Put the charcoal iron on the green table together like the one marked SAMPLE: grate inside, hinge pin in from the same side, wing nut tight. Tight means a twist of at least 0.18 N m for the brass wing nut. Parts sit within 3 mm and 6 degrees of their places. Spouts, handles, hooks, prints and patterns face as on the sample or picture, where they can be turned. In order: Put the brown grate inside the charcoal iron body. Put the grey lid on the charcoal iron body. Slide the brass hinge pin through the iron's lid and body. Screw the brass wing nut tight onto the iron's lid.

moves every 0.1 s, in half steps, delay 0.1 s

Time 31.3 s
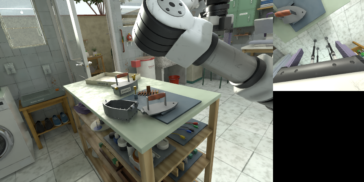C521 R572524389500600501592500539110e515496326

hold
R500496500
R500482500e500482500
R500466500e500464500
R500454500e500454500
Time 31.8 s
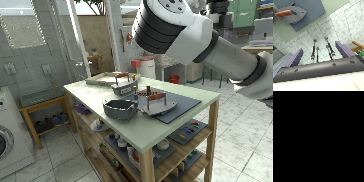C521 R572521390500600501592500539110e515495326

R500446500e502454502
R500450500e502458502
R500460500e500462500
R500464500e498462500
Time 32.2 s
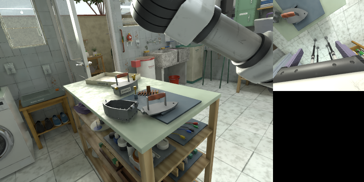C521 R572510389500600501592500539110e515485327

R500462500e498460500
R500464500e500460498
R500474500e497464496
hold
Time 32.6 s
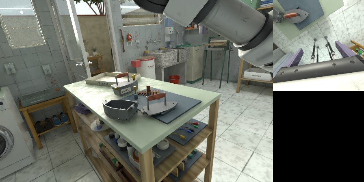C521 R572502389500600501592500539110e515476327

R500498500
hold
hold
hold
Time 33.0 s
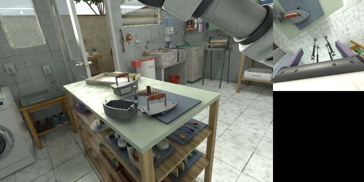C521 R572502389500600501592500539110e515474326

hold
Re491516516
Re487524525
hold
hold
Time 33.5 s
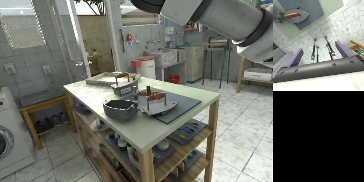C521 R572502389500600501592500539110e513477329

hold
hold
hold
B500499502
B501494510
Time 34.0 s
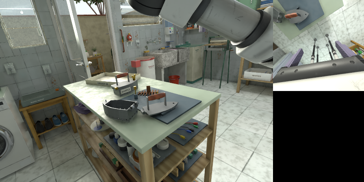C521 R572502389500600501592500539110e513477329

B503487522
B505479534
B507473545
B508468554
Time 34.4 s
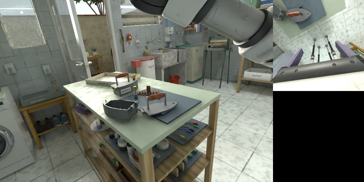C521 R568502390500600501589500546110e514477326

B509464560
B510461564
B511461566
B511462565
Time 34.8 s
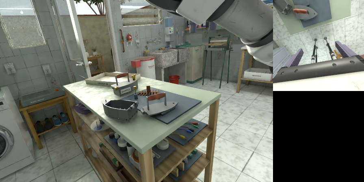C521 R560502389500600501579500561110e518477318

B510463562
B509466556
B507471548
B505478539
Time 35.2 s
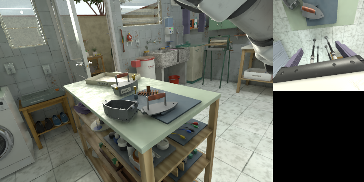C521 R552502388500600501567500574110e524477309

B504484528
B502491516
hold
hold
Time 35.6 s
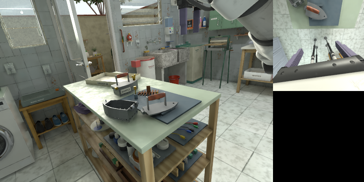C521 R549502387500600500561500579110e527477306

hold
hold
hold
hold
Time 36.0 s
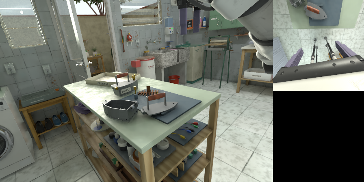C521 R549502386500600501561500579110e527477305

hold
R496508511500498500460
R489520525500496500460
R479536545500492500460
R472550563500490500500
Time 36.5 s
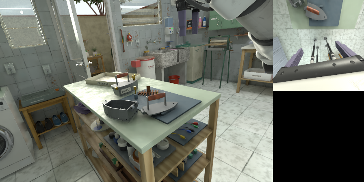C521 R548504389499600500560500580110e526477307

R466560574500488500500e482496551
R463562579502486500460e470516563
R464562581502486502460e460536574
R464564583500486502470
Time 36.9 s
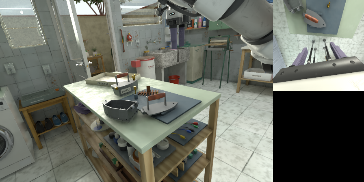C521 R541515404500600500553500585070e521478318

R464564583500486500500
R464564581502486500500
R464564581502486502500
R462564582502486502500
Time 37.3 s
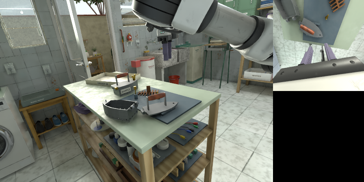C521 R533529421500600500544500590040e515484334

R462564583502486502500
R464564583500486500500
R464564583500486500500
R464564581502486502500
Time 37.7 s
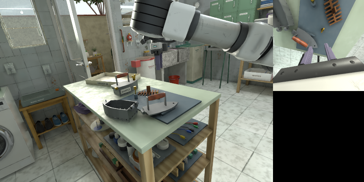C521 R525543439500600499534500594040e513490350

R462564582502486502500
R462564582502486502500
R464564583500486500500
R466560581500486500500
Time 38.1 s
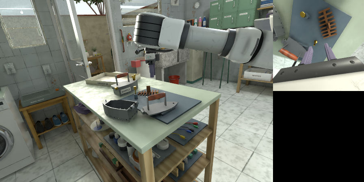C521 R517557456500600500524500597040e513498366

R471550565502488502500
R477538548502492502500
R485522528
R495508513
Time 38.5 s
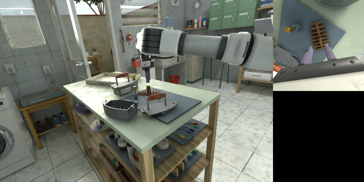C521 R511567470500600499516500599040e517506380

hold
hold
R500500500500498500500
hold
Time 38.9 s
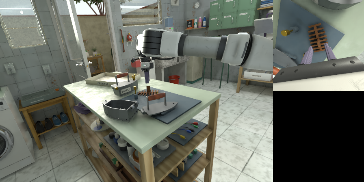C521 R510568471500600500515500599040e518506381

hold
R502514500
R502528500
R502544498
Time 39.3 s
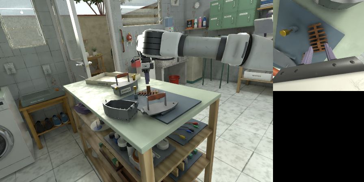C521 R511570471500600500515500599040e518507381

R502552498
R502546500
R502534500
R500520500
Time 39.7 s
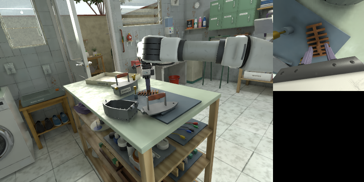C521 R511580471500600500515500599040e517512381

hold
hold
hold
R500498500500498500460
hold
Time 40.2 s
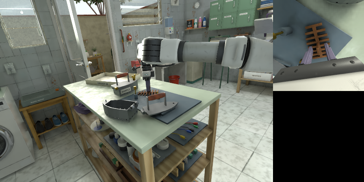C521 R511582471500600500515500599040e517513382

R500500500
hold
hold
hold
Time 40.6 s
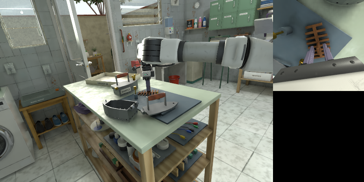C521 R511582471500600500514500599023e517513381

hold
hold
R500492500
R500480500
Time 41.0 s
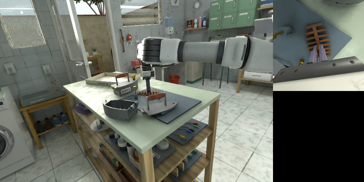C521 R511582471500600500514500599007e517513381

R500454498
R497426496
R494406491502502500500
R488398484
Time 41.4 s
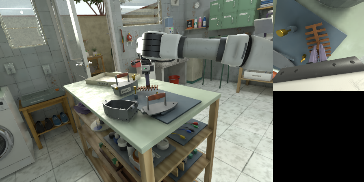C521 R511570470500600500514500599007e517508381

R482402471500504500500
R473410457498508500500
R463428438500510500500
R452452424500510500500
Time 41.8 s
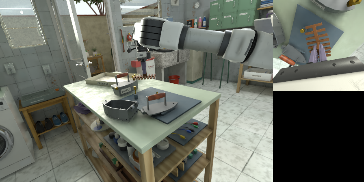C521 R506550463500600500519500598007e516498375

R446478415500512498500
R445500413500512498500
R445516411500512500500
R447526413500514500500
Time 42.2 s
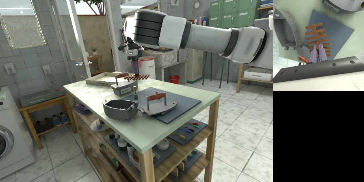C521 R494547445500600501527499596007e512496358

R447530413500514500500e490510424
R448532415498512500500
R448532415498512500500
R448532415500512500500
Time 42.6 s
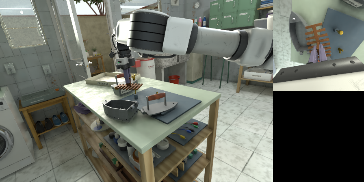C521 R483554426500600500536500593007e510498342

R452528424500510500500
R463520440500508500500
R476514462500506500500
R488506482
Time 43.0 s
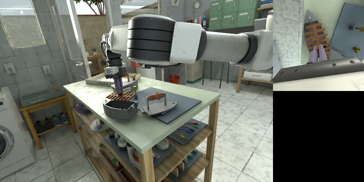C521 R474560411500600500543500590007e510502329

R497500495
hold
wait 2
R500510500
R498524498500502502500
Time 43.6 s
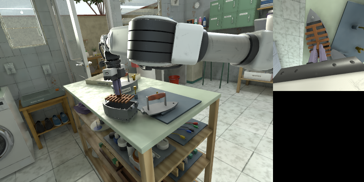C521 R473560410500600500544500590007e510503327

R498540498
R500550500
R502558500
R500556500
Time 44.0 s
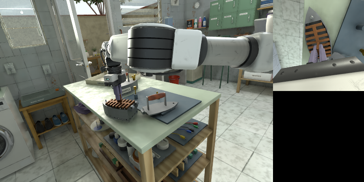C521 R473568410499600500544500590007e509507327

R500550500
R500538500
R500528500
R500518500
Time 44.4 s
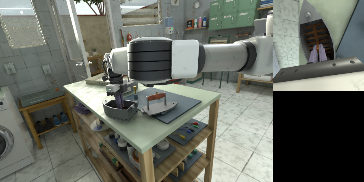C521 R472579410499600500544500590007e509512327

R500510500
hold
hold
R500502500500500500537
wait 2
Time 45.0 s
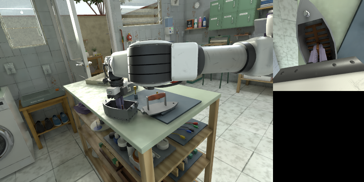C521 R472582410500600500544500590007e509513327

hold
hold
hold
hold
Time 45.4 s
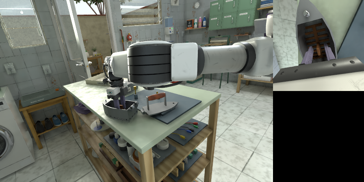C521 R472582410500600500544500590044e509514327

hold
R500492500
R500478500
R500460500
R500444500
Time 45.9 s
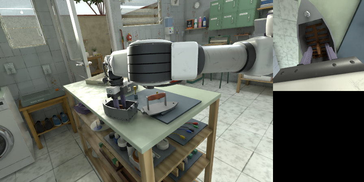C521 R472580410500600500544500590044e509513327

R512434500500494500500
R533430501500482500500
R560436502500470500500
R586452500500458500500
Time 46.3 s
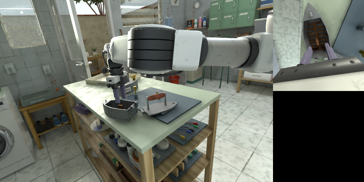C521 R476567410499600500539500592044e510505326

R602468501500448498500
R607476502500446498500
R609484502500446498500
R609492502500444498500
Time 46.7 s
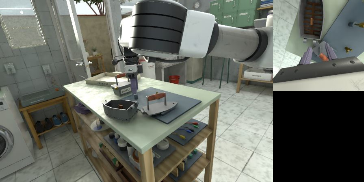C521 R496559410499600500505500600044e513497321

R597502502500450498500
R574514501500462498500
R547518500500478498500
R521512502500490500500
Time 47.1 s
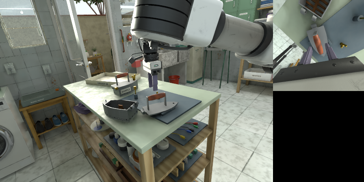C521 R516559411499600500470500595044e514492321

R504504501
hold
hold
hold
R500514500
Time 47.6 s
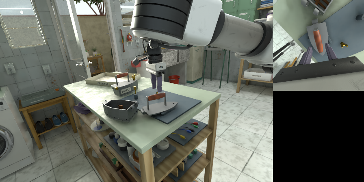C521 R519560411499600500466500594044e514491321

R500530500
R500544502
R498550502
R498546500
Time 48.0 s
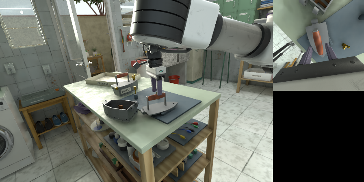C521 R519566411500600500466500594044e513494322

R500534500
R500518500500502498500
R500506502
hold
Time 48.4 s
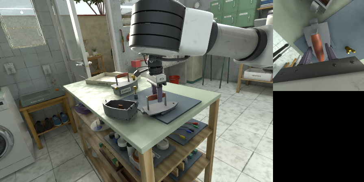C521 R518573411500600500466500594044e512498323

R500500500
R500500500500500500460
R500500500500500500460
R500500500500500500460
hold
R500500500500500500460
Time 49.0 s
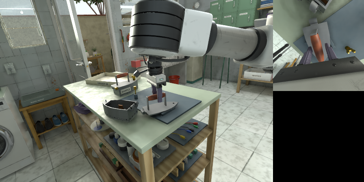C521 R518574411500600500467500594040e512498323

hold
R500498500
R504486499
R510470498
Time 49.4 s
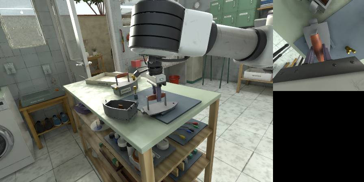C521 R518573411501600500467501594026e512498323

R514448499
R516430499500498502500
R510426498502490502500
R498432498500480500500e504494489
